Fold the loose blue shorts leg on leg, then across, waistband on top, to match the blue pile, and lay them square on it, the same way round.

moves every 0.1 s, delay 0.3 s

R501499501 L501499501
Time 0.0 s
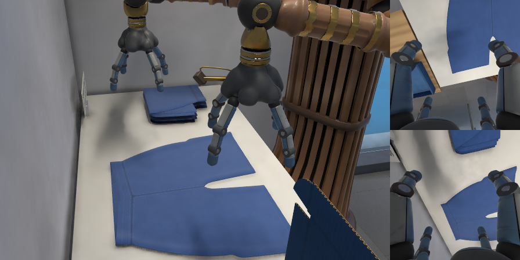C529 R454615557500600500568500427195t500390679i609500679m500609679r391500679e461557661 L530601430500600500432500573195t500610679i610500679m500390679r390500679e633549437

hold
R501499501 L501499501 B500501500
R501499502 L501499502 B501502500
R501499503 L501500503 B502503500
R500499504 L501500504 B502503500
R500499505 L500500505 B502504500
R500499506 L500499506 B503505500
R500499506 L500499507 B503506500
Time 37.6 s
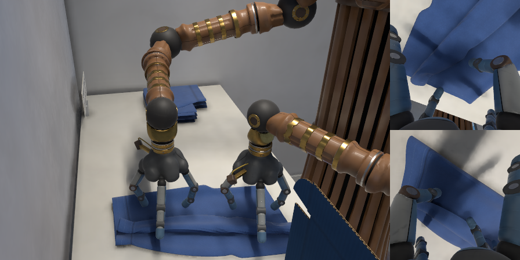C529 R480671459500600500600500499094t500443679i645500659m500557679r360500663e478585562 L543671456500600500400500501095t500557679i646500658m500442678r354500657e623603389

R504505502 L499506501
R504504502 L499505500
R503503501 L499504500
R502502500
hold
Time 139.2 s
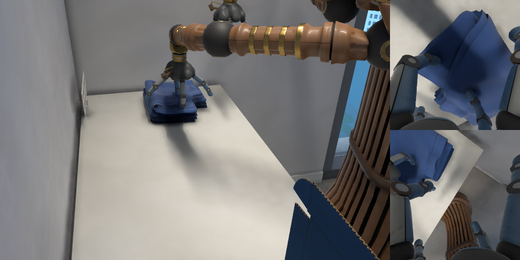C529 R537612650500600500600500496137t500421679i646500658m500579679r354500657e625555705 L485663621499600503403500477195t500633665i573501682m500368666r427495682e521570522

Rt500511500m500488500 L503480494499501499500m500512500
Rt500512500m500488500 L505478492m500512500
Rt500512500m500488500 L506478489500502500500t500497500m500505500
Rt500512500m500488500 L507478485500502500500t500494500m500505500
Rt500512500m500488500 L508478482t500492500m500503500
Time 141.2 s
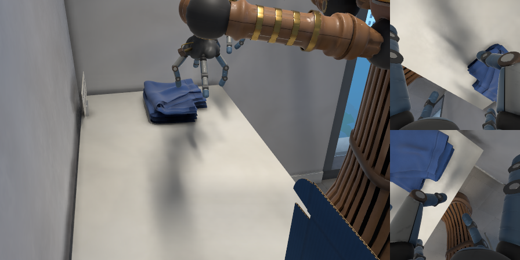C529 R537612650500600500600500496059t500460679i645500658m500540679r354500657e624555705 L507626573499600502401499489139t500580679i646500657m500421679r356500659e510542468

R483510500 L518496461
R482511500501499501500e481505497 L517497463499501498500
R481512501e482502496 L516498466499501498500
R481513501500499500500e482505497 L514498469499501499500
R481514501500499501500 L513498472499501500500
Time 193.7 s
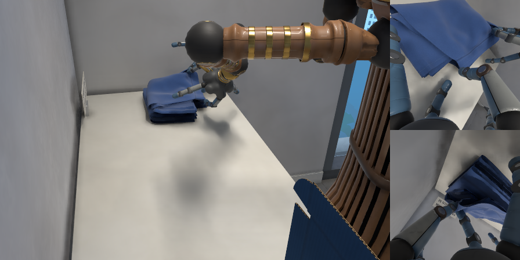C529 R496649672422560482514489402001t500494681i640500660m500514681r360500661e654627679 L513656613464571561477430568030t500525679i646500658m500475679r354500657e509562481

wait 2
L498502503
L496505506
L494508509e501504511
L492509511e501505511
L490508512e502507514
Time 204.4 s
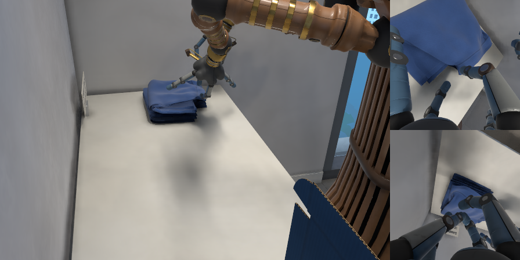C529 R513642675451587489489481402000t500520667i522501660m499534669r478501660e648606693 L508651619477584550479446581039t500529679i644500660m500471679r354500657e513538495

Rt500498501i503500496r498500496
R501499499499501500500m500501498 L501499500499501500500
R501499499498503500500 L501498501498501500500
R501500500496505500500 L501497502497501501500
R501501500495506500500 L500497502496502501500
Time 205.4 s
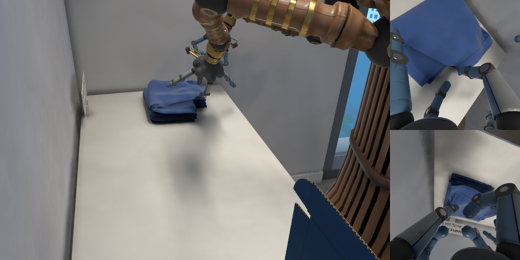C529 R512643675450586487480473406014t500500679i534500632m500534632r466500632e648609691 L508650621478586545483451585039t500529679i644500660m500471679r354500657e514534500

R501502500491511500500 L500498505493504502500
R501503500490511500500 L499499505493504502500
R500504499490511499500e500509494 L500500506493504501500
R500504499490511499500 L499501505493503501500
R500504499490511500500 L500501506493503502500
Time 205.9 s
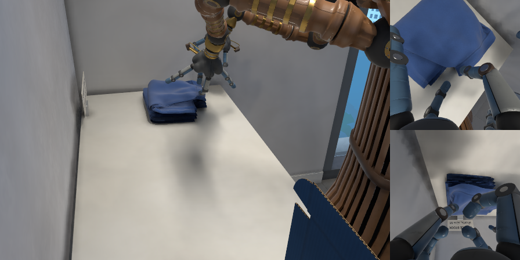C529 R512644676448584482463459417014t500500679i534500632m500534632r466500632e649614688 L508649623478591536490461592039t500529679i644500660m500471679r354500657e518531508

R500504500491511500500 L500502506493504502500
R500504500491510500500 L500501506493504502500
R500504499491510500500 L500502505493504502500
R500504499491510500500 L500503504494504501500
R500504500492510499500 L500503504494503501500
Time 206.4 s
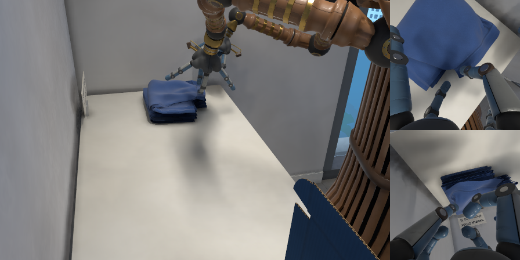C529 R512647676445580477446445436014t500500679i534500632m500534632r466500632e650621684 L507651627479594525497474597039t500529679i644500660m500471679r354500657e521533517

R500504500492509499500 L500503504494503502500
R501504499493508500500 L501503505495503502500
R501504499494507500500 L500503504496502501500
R500503498495506500500e500505496 L501503503496502501500
R500502499496505500500 L500502501497502501500
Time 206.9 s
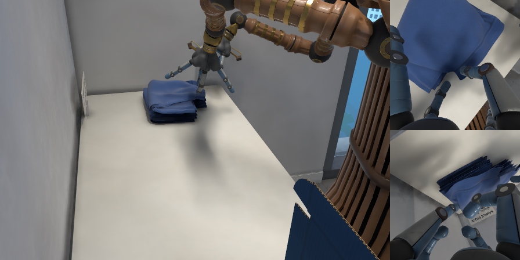C529 R511650676441577475435436458014t500500679i534500632m500534632r466500632e651628678 L506653630478596515505486599039t500529679i644500660m500471679r354500657e524537526

R501501499497503500500 L501501501
hold
hold
hold
L501502499
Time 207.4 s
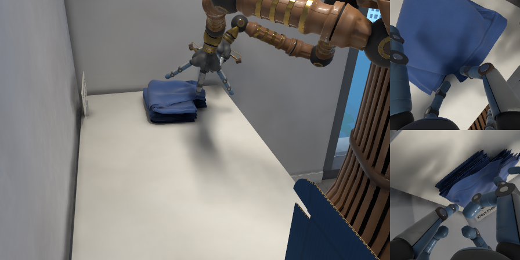C529 R511652676439574474431433471014t500500679i534500632m500534632r466500632e652631675 L506655631477597509509493599039t500529679i644500660m500471679r354500657e526540531

L501507499
L501510499
L500512498
L500513498
L501513499
L501510499
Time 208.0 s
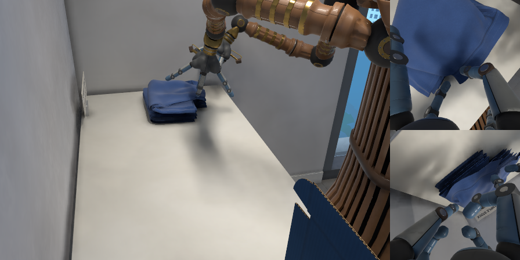C529 R511652676438574474431433471014t500500679i534500632m500534632r466500632e652631675 L506658632477597509509493599039t500529679i644500660m500471679r354500657e526542531

L501507499
L501504499
Lt500501500
Lm500499500
L502500499499500500500
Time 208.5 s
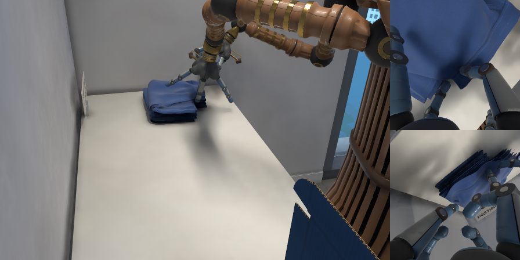C529 R511652676438574474431433471014t500500679i534500632m500534632r466500632e652631675 L506664631477597509509493599039t500529679i644500660m500471679r354500657e526546532

hold
hold
L502500498t500499500i502500498m500502500
L501500497t500496500m500505500
L501500497
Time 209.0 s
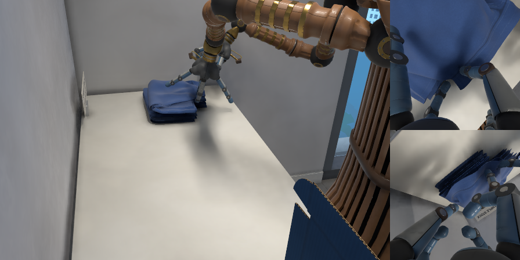C529 R511652676438574474432433471014t500500679i534500632m500534632r466500632e652631675 L506665631477597509509493599039t500529679i644500660m500470679r354500657e527547533

L501500497t500495500m500505500
L501501496t500495500m500505500
Lt500495500m500505500
L501501496t500499500m500505500
L501501495t500500499m500505500
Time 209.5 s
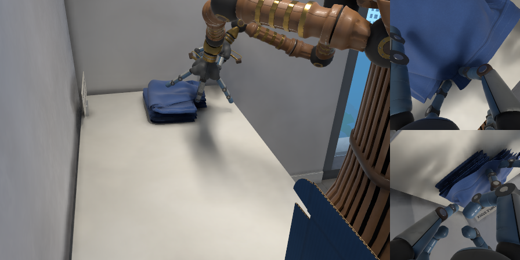C529 R511652676438574474432433471014t500500679i534500632m500534632r466500632e652631675 L506664631477597509509493599030t500525679i643500661m500476679r354500657e526546532

Lm500505500
L500501496m500506500
L500501496m500506500
L500501496m500506499
L500501495m500507499
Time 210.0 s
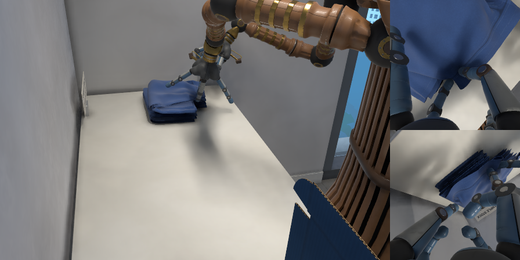C529 R511652676438574474432433471014t500500679i534500632m500534632r466500632e652631675 L506664630477597509509493599023t500526679i643500661m500483679r354500657e526546532

Lm500506499
Lm500506500
L501501497m500507501
Lm500507501
Lt500493497m500510494r501500501
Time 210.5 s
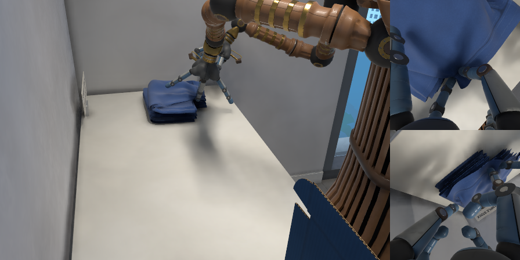C529 R511652676438574474432433471014t500500679i534500632m500534632r466500632e652631675 L506664629477597509509492599015t500526679i643500661m500491679r354500657e526545531

Lt500481490i499500500m500525480r506500505
Lt500472483i496500503m500537467r507500506
Lt500473483i493500505m499535468r508500506
Li495500504r508500506
Li497500502r508500506
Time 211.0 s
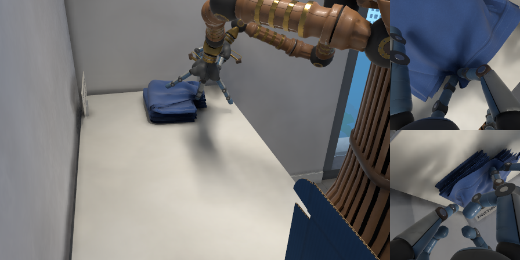C529 R511652676438574474432433471014t500500679i534500632m500534632r466500632e652631675 L506665629477597509509493599001t500521677i640500663m501501677r357500660e526546531

Li499500501r508500505
L501497498502500500500r508500505
L501495498504500499500i497500502r508500505
L500492498506500498500i498500501r508500505
L500489498508500497500r509500505e492495485
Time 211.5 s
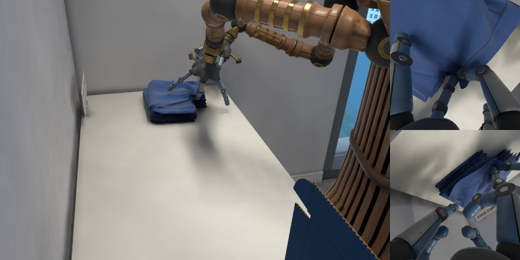C529 R511652676438574474432433471014t500500679i534500632m500534632r466500632e652631675 L506665629477597509509492599000t500520677i631500670m501501676r370500669e526546531

L499487497509500496500i498500501e491493481
L499487497510500496500i496500502r505500502e490495478
L499486497511500496500r504500501e488500475
L498485497512500496500i496500502r503500501e488501474
L497486497512500496500i496500502
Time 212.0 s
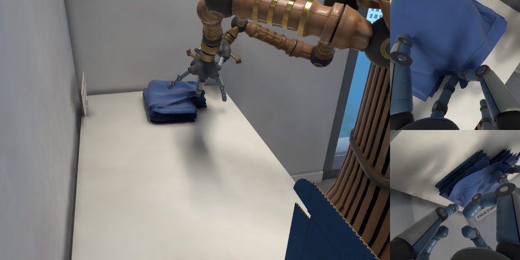C529 R511652676438574474432433471014t500500679i534500632m500534632r466500632e652631675 L505660629481596522508479597000t500520677i628500672m501501676r381500676e522541523

L497487497512500496500i496500502
L497487498512500495500i496500502
L496488497511500496500i496500501
L496489497510500496500i497500501
L497490497509500496500i497500501
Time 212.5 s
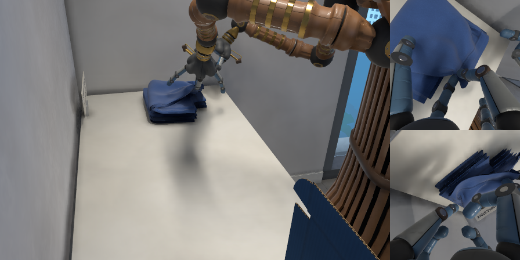C529 R511652676438574474432433471014t500500679i534500632m500534632r466500632e652631675 L504652629488590543505458590000t500520677i621500675m501501676r384500677e516540507

L498492497508500497500i498500501
L499493498506500498500
L499495498504500499500
hold
L501499499
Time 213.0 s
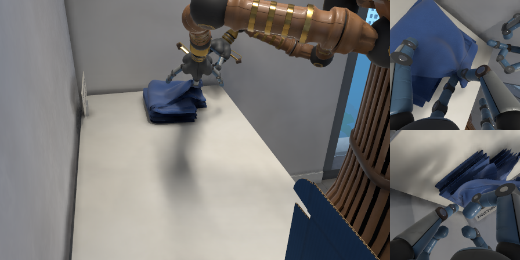C529 R511652676438574474432433471014t500500679i534500632m500534632r466500632e652631675 L502647628494582557501443582000t500520677i616500677m501501676r384500677e512543495

hold
hold
L498499499501502499500
L494499499503504498500
L490498498505505497500
L488497498506506495500
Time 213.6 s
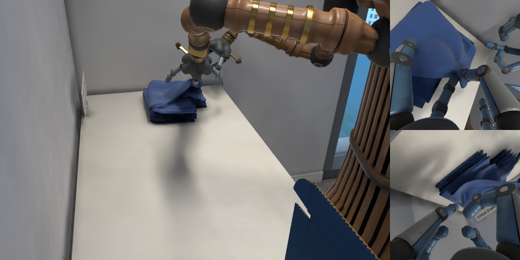C529 R511652676438574474432433471014t500500679i534500632m500534632r466500632e652631675 L502646628495581559501441581000t500520677i616500677m501501676r384500677e511544493

L487497499507507495500
L486497499507508495500
L485497499508508494500
L484497499508508494500
L486498499507508495500
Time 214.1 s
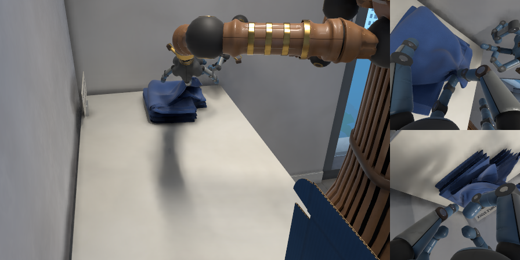C529 R511652676439574474431433471014t500500679i534500632m500534632r466500632e652631675 L495645629508575566506433574000t500520677i616500677m501501676r385500677e509559484

L488498500507507496500
L491498500506505497500
L493498499504504497500
hold
hold
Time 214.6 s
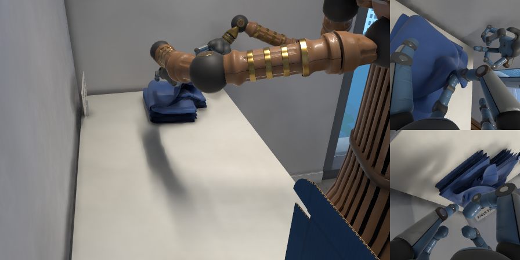C529 R511652676439574474431433471014t500500679i534500632m500534632r466500632e652631675 L488644629525564573509424564000t500520677i616500677m501502676r385500677e512581483

hold
hold
L500499499
hold
R502500494500501500500 L499498500500501501500
R504501489500502499500 L498498500501502502500
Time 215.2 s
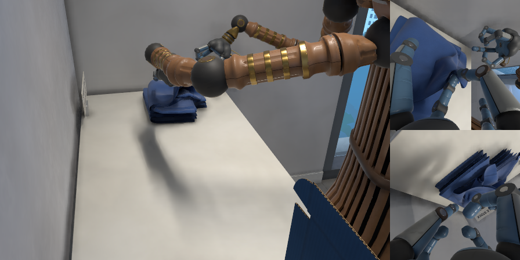C529 R511652676438574474432433471014t500500679i534500632m500534632r466500632e652631675 L486644629529562573509422562000t500520677i616500677m501502676r385500677e513585484

R505502485501502499500 L496498501501503503500
R506503482501502498500 L494498502500503504500
R506504479501502498500e492523479 L493497503500504505500
R506505478501503498500e483539463 L492497503500504505500
R505505478501504497500e481538460 L492498503500504506500
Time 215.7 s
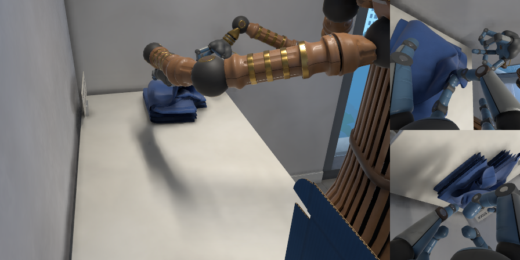C529 R512653672439575476430434472014t500500679i534500632m500534632r466500632e653633673 L485643630529562573512422561000t500520677i616500677m501502676r385500677e513585486

R505505479501504497500e481531463 L491497503501504506500
R505505481501503497500e483525467 L491496503501504506500
R504506482501503497500e485520471 L492497504500504505500
R503506484501503497500e487516476 L492497503500504505500
R503505487501502498500e488512480 L494498502500504505500
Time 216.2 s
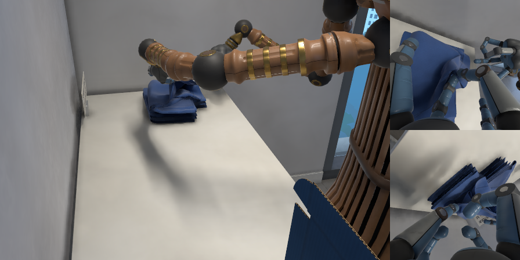C529 R515656661440578480426437476014t500500679i534500632m500534632r466500632e647650655 L479643632529564571525424559000t500520677i616500677m501502676r385500677e513584493

R502503489501502498500e489509484 L495498502500503504500
R501502492501502498500e490507488 L496498501501502503500
R501501495e493503494
L500499499500500501500
hold
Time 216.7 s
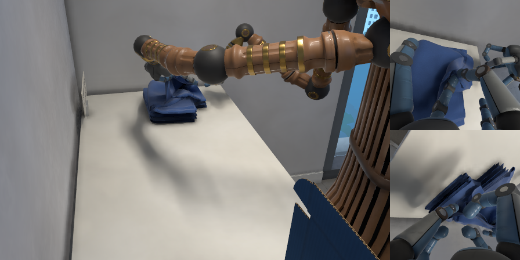C529 R516659654443580484423440479014t500500679i534500632m500534632r466500632e641659641 L475642634528567569536426557000t500520677i616500677m500501676r385500677e515582500

hold
hold
hold
R497500500
R493501501
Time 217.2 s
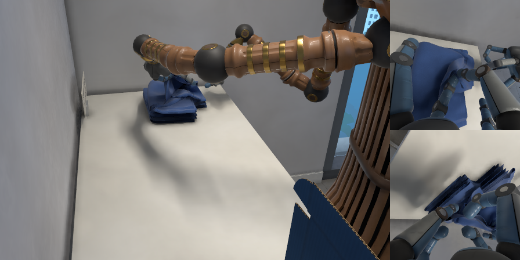C529 R516660653443581485422441479014t500500679i534500632m500534632r466500632e640660639 L474642634528567569538426556000t500520677i616500677m500501676r385500677e515582501

R488502502
R485503502
R484503501
R483503500
R484503499
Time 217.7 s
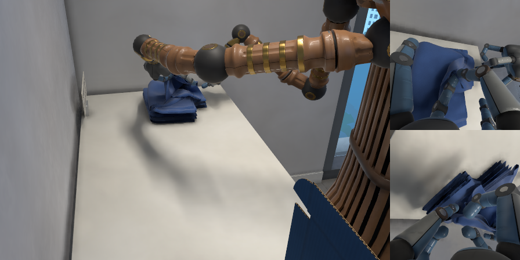C529 R512661654444581485422442479014t500500679i534500632m500534632r466500632e638659641 L474642634528567569538426556000t500520677i616500677m500501676r385500677e515582500

R486502497
R489503496
R491504496
R494504496
R496504497
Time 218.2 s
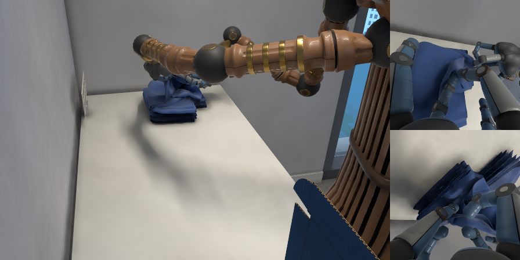C529 R503663654444581485421442479014t500500679i534500632m500534632r466500632e633656647 L474642634528567569538426556000t500520677i616500677m500501676r385500677e515582500

R498503497
R500502498
hold
R500500499t500499501
hold
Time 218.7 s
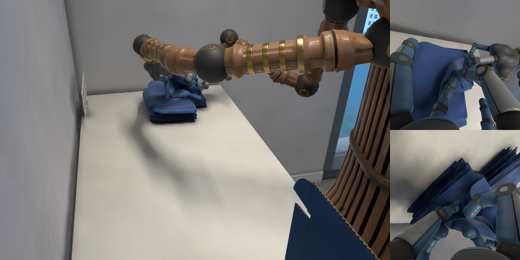C529 R500666653443581485422441479014t500501678i534500632m500534632r466500632e631657646 L474642634528567569538426556000t500520677i616500677m500501676r385500677e515582500

Rt500498501
hold
R501500498t500497502
R502500497
R503500494
R505500492t500496502
R507499490t500495502e503502496
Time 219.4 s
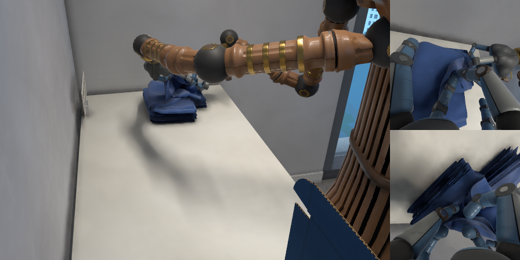C529 R500666653443581485422441479013t500501678i534500632m500534632r466500632e631657645 L474642634528567569538426556000t500520677i616500677m500501676r385500677e515582500

R508499489t500494502
R507500489
R506500491
R505500493t500495503
hold
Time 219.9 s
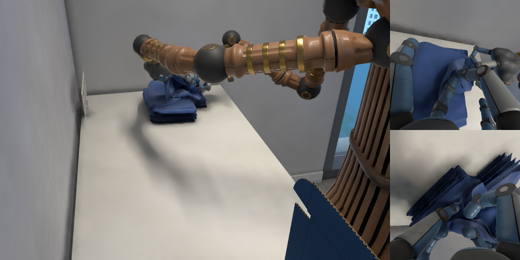C529 R502666649443581485422441479013t500501678i534500632m500534632r466500632e633659642 L474642634528567569538426556000t500520677i616500677m500501676r385500677e515582500

hold
Rt500494503
R503500497500500499500
R505500495500500498500t500494504
R506500493t500493504
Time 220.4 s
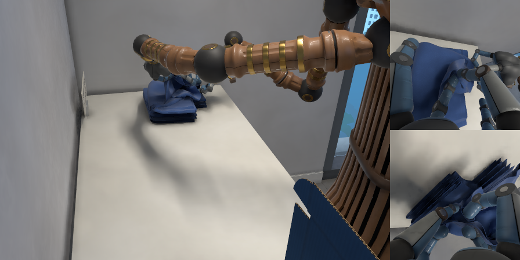C529 R504666646443581485422441479013t500501678i534500632m500534632r466500632e633660639 L474642634528567569538426556000t500520677i616500677m500501676r385500677e515582500

R507500492
R509500491
R509500491
R508500491t500492504
R507500492
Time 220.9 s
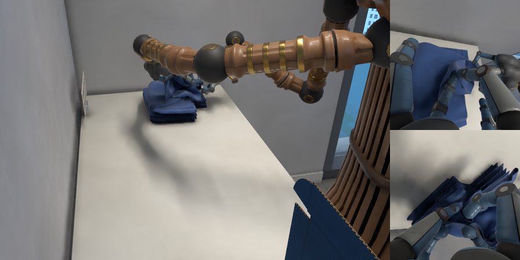C529 R507666644444582485421442479013t500501678i534500632m500534632r466500632e634661637 L474642634528567569538426556000t500520677i616500677m500501676r385500677e515582500

hold
hold
hold
L502497497
L504494495500501499500
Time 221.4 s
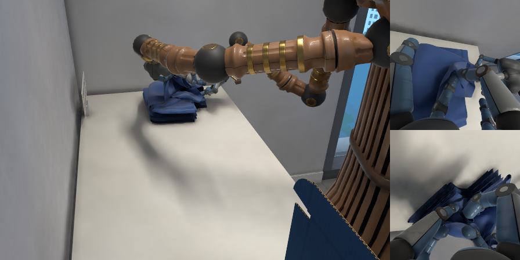C529 R509665641444582485421442479015t500500679i534500632m500534632r466500632e636663632 L474642634528567569538426556000t500520677i616500677m500501676r385500677e515582501

L505492492
L505491492500501499500
L506490491499501499500
L506489490499501499500
L507489490500502499500
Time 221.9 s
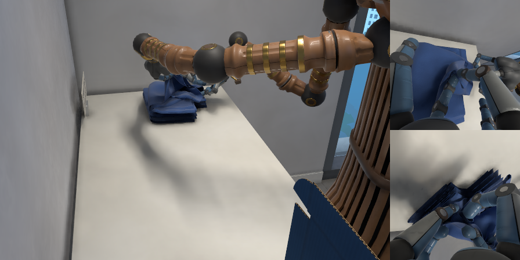C529 R509665641444582485421442479014t500500679i534500632m500534632r466500632e636663633 L476640632529567568537426556000t500520677i616500677m500501676r385500677e514581498

L507490490500502498500
L506490490
L506491492499501499500
L505492493
L504494494500501499500
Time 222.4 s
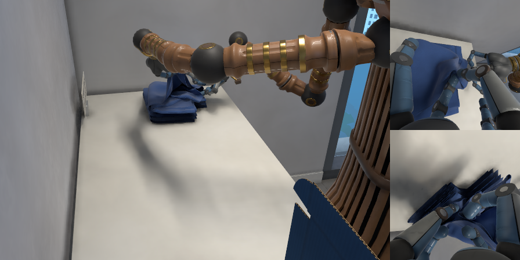C529 R509665641444582485421442479014t500500679i534500632m500534632r466500632e636663633 L479635627532567567537426556000t500520677i616500677m500501676r385500677e512579492

L503496496
hold
hold
L501499499
hold
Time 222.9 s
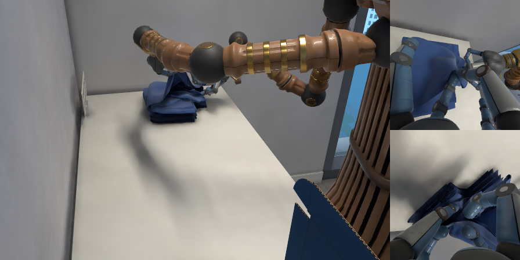C529 R509665641444582485421442479015t500500679i534500632m500534632r466500632e636663633 L480632625534567566536426557000t500520677i616500677m500501676r385500677e512577489

hold
Rt500494503
hold
L502497499
L503494499
L504490500
L505487500
L506485500
L506485500
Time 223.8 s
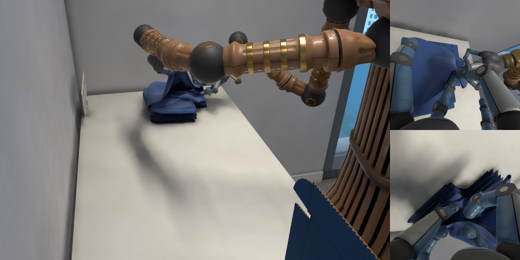C529 R509666641444582485421442479014t500500679i534500632m500534632r466500632e636663633 L481631625534567566536426557000t500520677i616500677m500501676r385500677e511577489

L506486500
L505489499
L503492499
L502495499
hold
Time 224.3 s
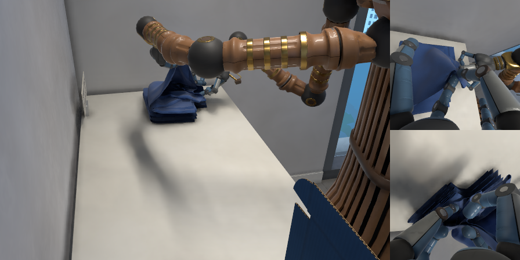C529 R509666641444582485421442479014t500500679i534500632m500534632r466500632e636663633 L484624626534567566536426557000t500520677i616500677m500501676r385500677e511573487

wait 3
R503498499500499500500
R506494498500498500500
R510489498501498499500
R512485496501498498500
R511482492500497498500t500503499 L501499498
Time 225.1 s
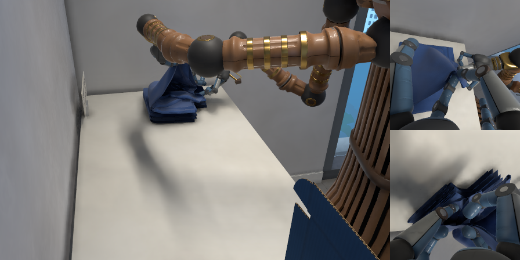C529 R510665641444582485421442479015t500499679i534500632m500534632r466500632e636662633 L484622626534567566536426557000t500520677i616500677m500501676r385500677e510572487

R509481487500497499500t500505498 L499500498
R504482482500497501500t500505497 L498501498
R499484480499498502500e494498505 L497501498
R492489480498498504500e493500501 L496501497
R485493482498498506500e493502495 L494502497
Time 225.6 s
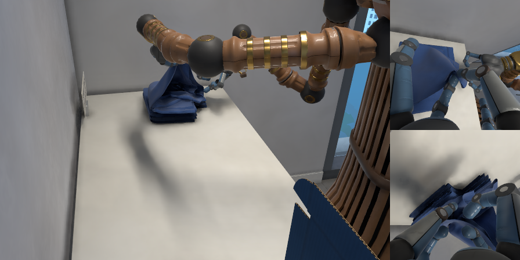C529 R515657637447583483421444475017t500497681i534500632m500534632r466500632e635661637 L484623626534567566536426557000t500520677i616500677m500501676r385500677e510572487

R480497485497497508500e494504491 L494503497
R477500490497497509500 L494503498
R478502497497499509500 L494503498
R480502503497500509500 L496502498
R485503508497500508500e497506482 L497501497
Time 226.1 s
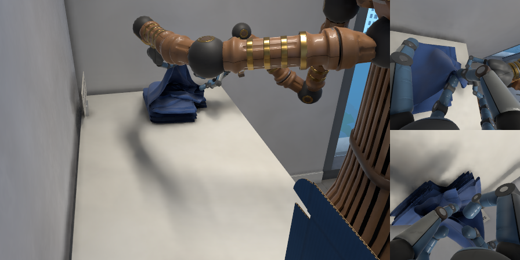C529 R508652627441578478427437473015t500500678i534500632m500534632r466500632e632661636 L481624625534567566536426556000t500520677i616500677m500501676r385500677e511573488

R490503512498500506500e494507479 L498500498
R494502514499501504500e492506482
R496502513499501503500e493504487
R499501507e495502493
R501500502e498500498
